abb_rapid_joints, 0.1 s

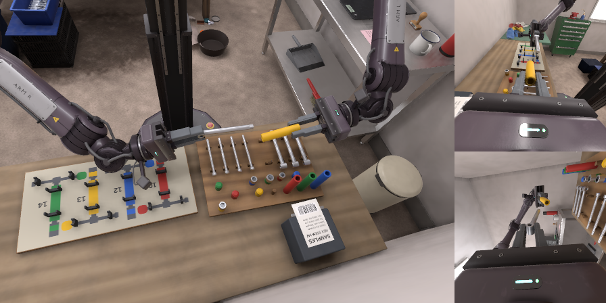R joints 36 42 -78 84 -1 57 -46, 437 15 1013, 0 98 20, 0 20 -98, 17. L joints 68 69 -104 80 -22 70 34, 457 260 1003, 0 -97 -25, -100 0 1, 21. Torso joints 839. Base. Camera 754 -49 1522, -44 21 -87, 23 97 11
T_ROB_R: MoveAbsJ [36.3,42.2,-78.2,84.4,-1.0,56.9,-46.0], vmax, fine, tool0;
T_ROB_R: g_MoveTo 16.9;
T_ROB_L: MoveAbsJ [68.0,69.2,-104.0,79.8,-22.0,70.2,34.0], vmax, fine, tool0;
T_ROB_L: g_MoveTo 20.7;
Set_torso [838.8];
Set_base [0.0,0.0,0.0];

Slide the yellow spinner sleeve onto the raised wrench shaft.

T_ROB_R: MoveAbsJ [36.2,42.1,-78.1,84.3,-0.9,57.1,-46.0], vmax, fine, tool0;
T_ROB_R: g_MoveTo 0.0;
T_ROB_L: MoveAbsJ [54.0,69.3,-92.7,77.1,-13.0,79.5,38.8], vmax, fine, tool0;
T_ROB_L: g_MoveTo 0.3;
Set_base [-0.1,0.0,0.0];
